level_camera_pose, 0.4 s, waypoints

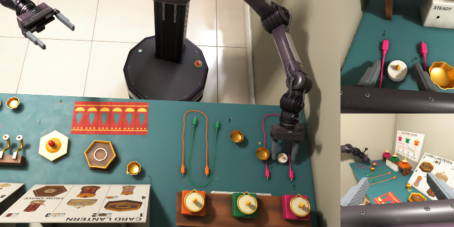R -351 906 645, 76 7 -64, -62 -21 -76, 110. L 449 1210 328, -4 62 -78, -100 0 5, 62. Camera 2035, 2 92 38, 100 -2 0
R412727411576507436438479424110 L612802332496562422400500505062

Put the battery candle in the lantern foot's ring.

R412727411577507436438479424110 L612803332496562422400500506022
